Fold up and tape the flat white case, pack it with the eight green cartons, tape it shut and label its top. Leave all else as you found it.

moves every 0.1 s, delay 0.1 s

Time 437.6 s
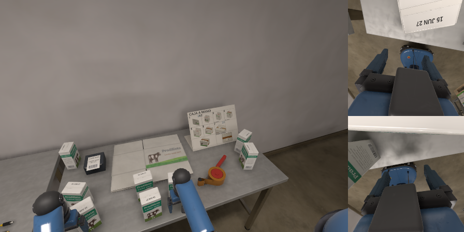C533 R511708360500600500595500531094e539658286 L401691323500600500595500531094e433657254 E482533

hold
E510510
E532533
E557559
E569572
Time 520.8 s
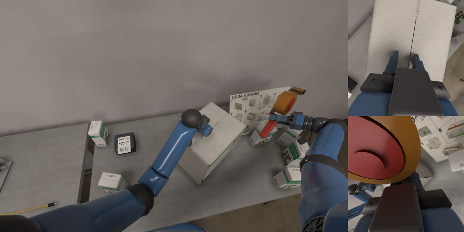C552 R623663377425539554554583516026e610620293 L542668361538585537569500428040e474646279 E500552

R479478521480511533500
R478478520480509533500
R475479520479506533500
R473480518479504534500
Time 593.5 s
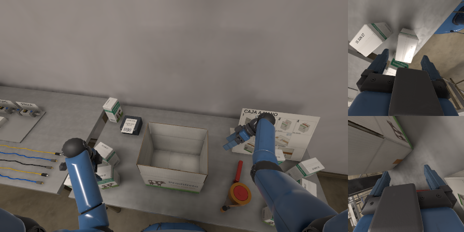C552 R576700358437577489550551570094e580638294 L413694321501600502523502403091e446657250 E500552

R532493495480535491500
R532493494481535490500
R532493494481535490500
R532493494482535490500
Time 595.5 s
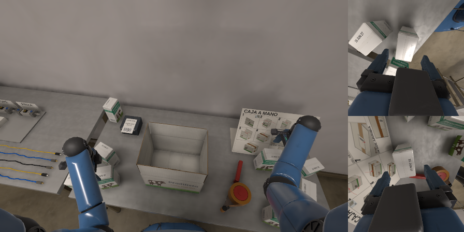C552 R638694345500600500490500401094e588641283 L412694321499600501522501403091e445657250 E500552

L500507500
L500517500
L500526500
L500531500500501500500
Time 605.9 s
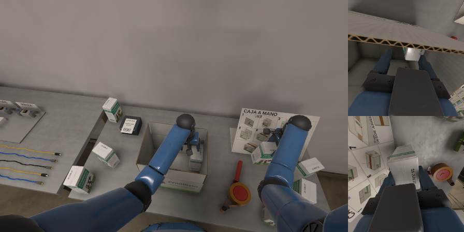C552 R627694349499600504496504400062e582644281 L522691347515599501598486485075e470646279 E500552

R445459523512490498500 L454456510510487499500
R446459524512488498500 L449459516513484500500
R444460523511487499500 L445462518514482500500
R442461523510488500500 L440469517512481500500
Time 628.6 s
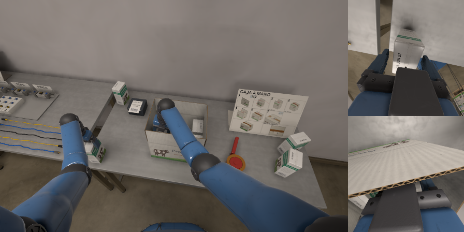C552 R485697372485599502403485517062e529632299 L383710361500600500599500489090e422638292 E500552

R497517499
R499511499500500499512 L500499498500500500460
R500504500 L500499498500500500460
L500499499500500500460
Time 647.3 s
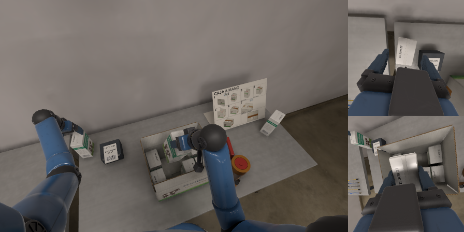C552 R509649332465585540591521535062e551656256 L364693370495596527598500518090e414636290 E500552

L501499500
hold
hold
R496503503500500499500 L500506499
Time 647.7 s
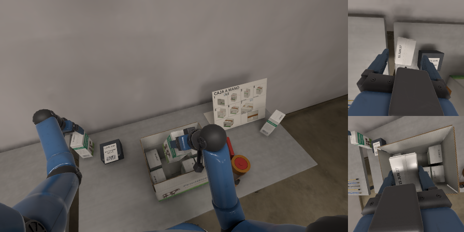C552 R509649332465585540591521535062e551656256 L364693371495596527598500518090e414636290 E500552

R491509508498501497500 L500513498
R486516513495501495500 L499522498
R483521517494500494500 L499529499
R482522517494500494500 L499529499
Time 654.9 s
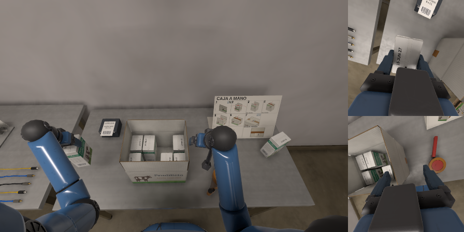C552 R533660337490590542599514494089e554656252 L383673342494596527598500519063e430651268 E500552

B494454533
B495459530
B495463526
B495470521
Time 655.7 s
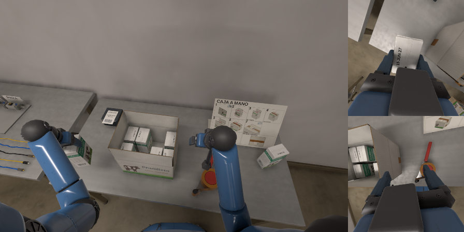C552 R533660337490590542599514494089e554656252 L383673342494596527598501519063e430652268 E500552

hold
hold
hold
hold
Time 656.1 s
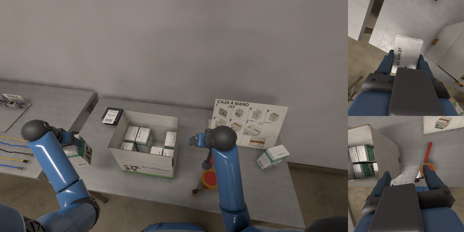C552 R533660337490590542599514494089e555656251 L384674341495596527598500519063e431651268 E500552

hold
hold
hold
hold
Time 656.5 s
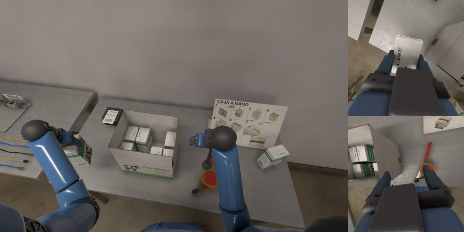C552 R533659337490590542599514494089e554656252 L383673342494596527598500519063e430651268 E500552

R512504502499504500500 L502494509500494497500
R528509505497509500500 L505490522499486493500
R545516508495514501500 L507483537500478488500
R557520511494518501500 L509477547501472484500
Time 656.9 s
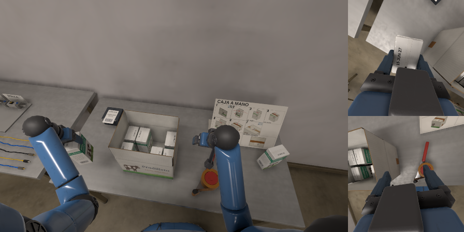C552 R539661338492591540598514487089e556656252 L385672346497597525596495529063e429650273 E500552

R563522512493520501500 L510469551503470482500
R563521511492520501500 L511462549505470482500
R563520508492519501500 L514454544507471484500
R563519506492519501500 L519449537509473487500
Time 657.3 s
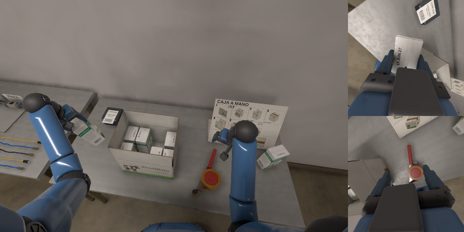C552 R564671343500595531590513459089e558656255 L388662367511595530570471566063e420640288 E500552

R563519506493520502500 L528448527510477490500
R563519506493519502500 L536449518510480493500
R564518505493519502500 L544455507510483497500
R564517505493519503500 L550464496510487499500
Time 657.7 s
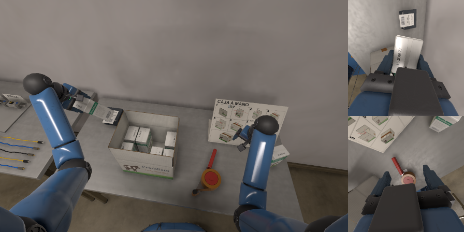C552 R591680346504598519574510434089e565654266 L400641381511588546537454581063e423635296 E500552

R564517504494518503500 L554475485509492499500
R563516503494518502500 L555484476509496500500
R563515502494518502500 L554496468507500500500
R562514501495518502500 L552506464505505499500
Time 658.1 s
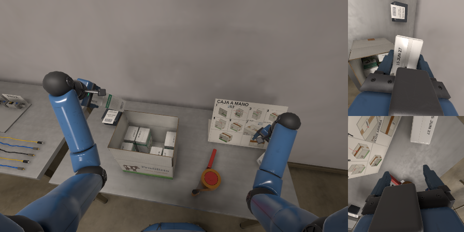C552 R618688348503600508552505415089e577648277 L422631376503582557525444579063e435642291 E500552

R556512500496516502500 L551516464502512498500
R546509500497513501500 L550523466499518499500
R528504500499508500500 L547527471498525502500
R511501501 L543528476499530505500
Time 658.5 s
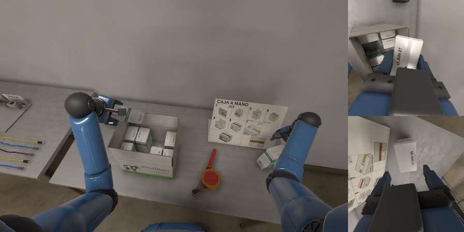C552 R642694349500600500531500405089e592637287 L444638362513581557537443573063e444651276 E500552

L536524483501533508500
L530518489504536511500
L524510495507536515500
L520503499509534517500
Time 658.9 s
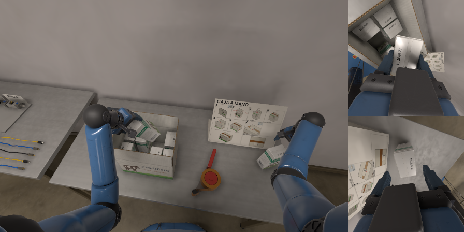C552 R645694350500600500528500404089e594636288 L461649354527585546574451546063e448653268 E500552

L516496502510532519500
L513492503511530520500
L509491502510524516500
L505492501508516510500
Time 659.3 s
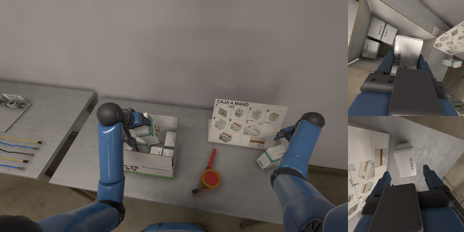C552 R645694350500600500528500404089e593636288 L468650355523587544597476498063e450653270 E500552

L502493500505508504500
hold
L500496498
hold
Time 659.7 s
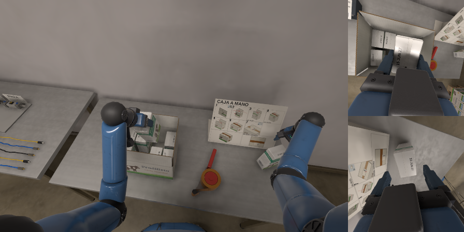C552 R645694350500600500528500404089e594636288 L470649356521586546597486481063e451653270 E500552

L500497498501500500500
hold
R501499498
R502500498
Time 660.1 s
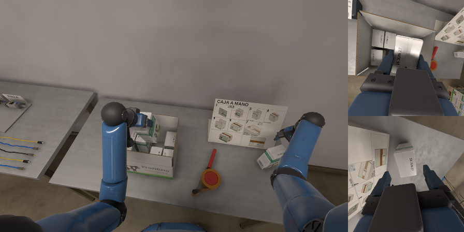C552 R645694350500600500528500404089e594636288 L469649356521586546597486481063e451653270 E500552

R502500499
L500496499
hold
hold
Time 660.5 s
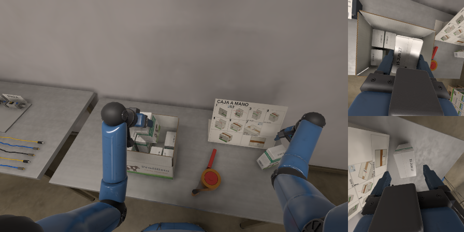C552 R646695350500600500528500404089e594636288 L470649356521586546597486481063e451653270 E500552

R500507499 L504503504499500501500
R500516499 L509510509496500502500
R501525499 L513515514494500503500
R501530500 L513517517493500504500
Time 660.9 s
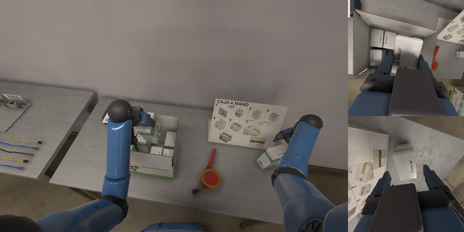C552 R646699350500600500528500404089e594635288 L472653359518589542598488482063e453652273 E500552

R501528500 L512515516493500504500
R501521500 L509512513494500504500
R500510499 L506511510496500503500
R499502498 L505511508497500502500
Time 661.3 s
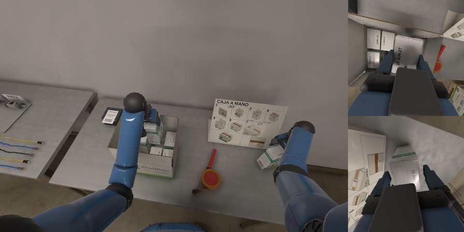C552 R646711349500600500528500404089e595634289 L476662366512594531598493483063e456649280 E500552

L504513506497500501500
R500499499 L503516504498500501500
L503522502
L503527502
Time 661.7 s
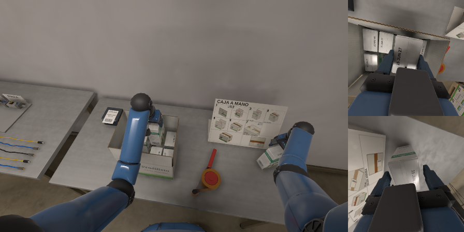C552 R646711350500600500528500404089e596634290 L478670370509596528599495484063e457647283 E500552

L502536500499500500500
L501542499
L500545498
L500543498
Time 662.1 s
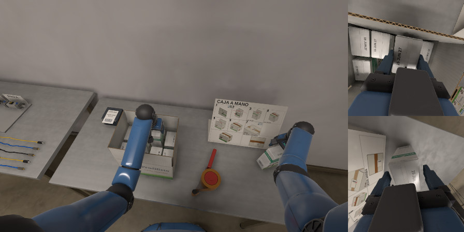C552 R646711350500600500528500404089e596633290 L479688371509596527599495484063e457649279 E500552

L500537498
L501530499
L501519498
R500499499500500500460 L500512498499500501510
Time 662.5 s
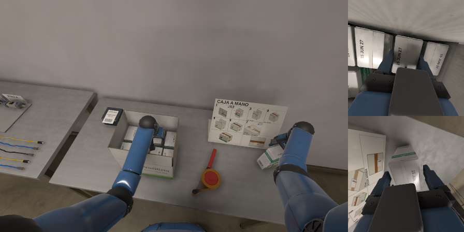C552 R646711350500600500528500404089e596633290 L480706371509596527599495484063e456650277 E500552

R500499499500500500460 L500505499500500501507
R500499499500500500460
L499502498
R500500500500500500460
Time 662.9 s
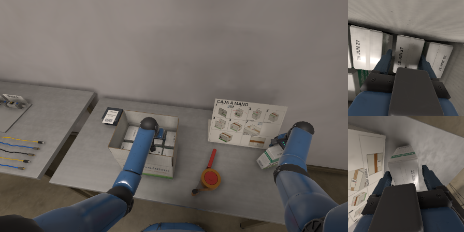C552 R646711350500600500528500404077e596633291 L479707372508596527599496484073e456650278 E500552

R500500500500500500460
R500502500500500500490
R500502499500500500490
R500502499500500500490
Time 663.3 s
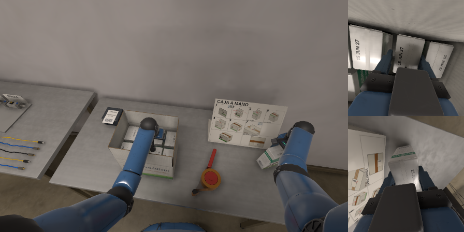C552 R646710350500600500528500404062e596633290 L480708371508596527599496484070e457650278 E500552

hold
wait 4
R500492499 L500493498
R498481500499498500500 L499485496
R490466505499492499500 L497473491
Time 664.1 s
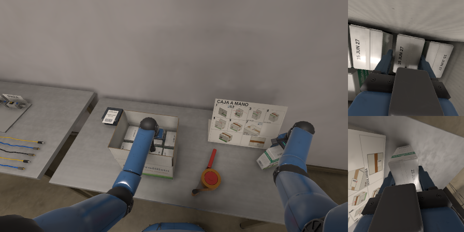C552 R645710349500600500528500404063e595634289 L479707370508596526599496484070e456650277 E500552

R478455508498485498500 L494463487
R463457511496475496500 L489455485
R452463515495467494500 L482453486
R445469518496463493500 L472455495502500499500
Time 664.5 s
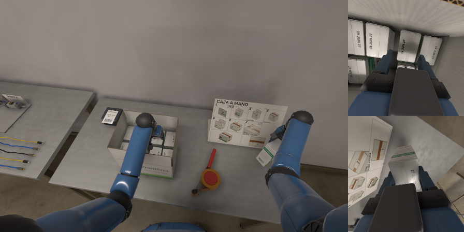C552 R636696353504600496549494413062e588637289 L477692366508596527599496484070e454652273 E500552

R444470520497461492500 L462457505504499500500
R444470520498461492500 L455458511505499500500
R445468519499461492500 L451458513506499500500
R445467518500462492500 L449459512507499501500
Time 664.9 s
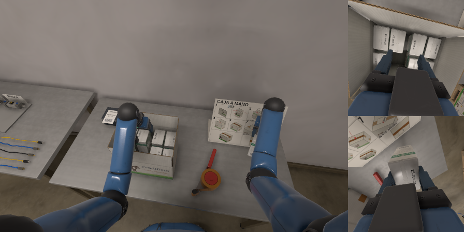C552 R613684361518598497587482455062e574642289 L462673367508594532599497484070e451651275 E500552

R445465518501463491500 L448458511507499501500
R445464518502464491500 L448458511507499501500
R445465517503464492500 L450458511508499502500
R444465516503465493500 L455463509507499502500
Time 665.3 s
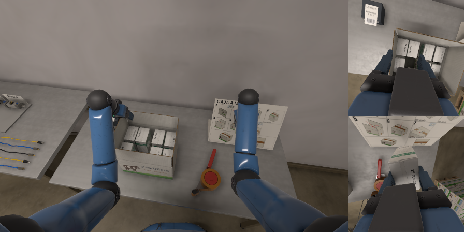C552 R589671369529595511595470508062e562644289 L440655373507591542599499485070e443648283 E500552

R444464516504466493500 L463469507505499502500
R444463515504467494500 L478481503503500501500
R444463512504467494500 L491492500
R442464510505466494500
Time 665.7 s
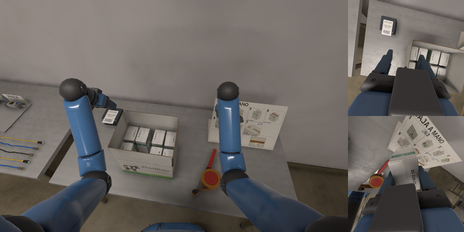C552 R565656376526592530575461553062e553644290 L424642376505587549599502486070e437644289 E500552

R441464508506466495500
R439465504506466496500
R439466500506465497500
R438469497506463497500
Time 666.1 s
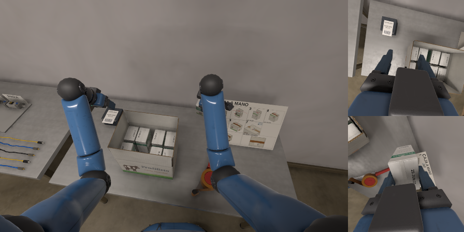C552 R539643380512588546537453580062e545641293 L424642376505587549599502486070e436643289 E500552

R438471493506462497500
R439476487506462498500
R442480483506461498500
R446488478505461498500
